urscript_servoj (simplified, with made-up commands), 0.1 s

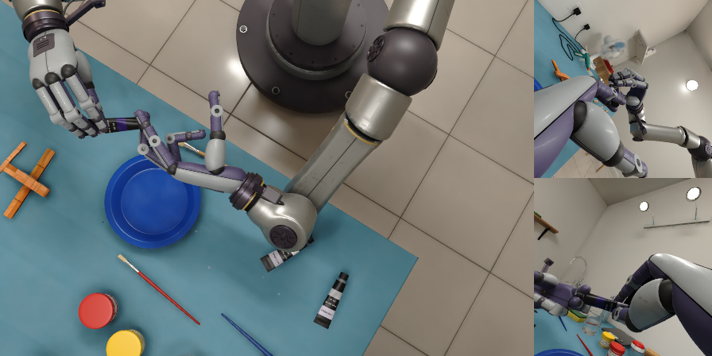R joints -1 61 85 -69 -64 30, 705 15 940, 36 79 -50, 35 38 86, 2, tips 17 39 137, 23 58 138, 6 58 138, -12 56 132. L joints 16 76 57 -107 -93 142, 614 95 926, -58 -79 21, -81 59 0, 97, tips 17 6 137, 28 -109 139, 6 -106 137, -11 -31 88. Camera 716 345 1683, -13 -10 -99, -61 79 0
right: servoj([-0.0222, 1.0699, 1.4816, -1.1964, -1.1127, 0.5153])
right: rq_move(250)
right: set_thumb([0.017, 0.039, 0.137])
right: set_index([0.023, 0.058, 0.138])
right: set_middle([0.006, 0.058, 0.138])
right: set_ring([-0.012, 0.056, 0.132])
left: servoj([0.2728, 1.3314, 0.9918, -1.8682, -1.6253, 2.4805])
left: rq_move(22)
left: set_thumb([0.017, 0.006, 0.137])
left: set_index([0.028, -0.109, 0.139])
left: set_middle([0.006, -0.106, 0.137])
left: set_ring([-0.011, -0.031, 0.088])

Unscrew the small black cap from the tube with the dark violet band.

right: servoj([-0.0335, 1.0416, 1.4821, -1.1977, -1.0977, 0.5404])
right: rq_move(255)
right: set_thumb([0.019, 0.063, 0.128])
right: set_index([0.021, 0.039, 0.129])
right: set_middle([0.005, 0.054, 0.136])
right: set_ring([-0.011, 0.052, 0.130])
left: servoj([0.2616, 1.3104, 1.0304, -1.8207, -1.6400, 2.5188])
left: rq_move(23)
left: set_thumb([0.016, 0.005, 0.137])
left: set_index([0.030, -0.118, 0.136])
left: set_middle([0.005, -0.095, 0.137])
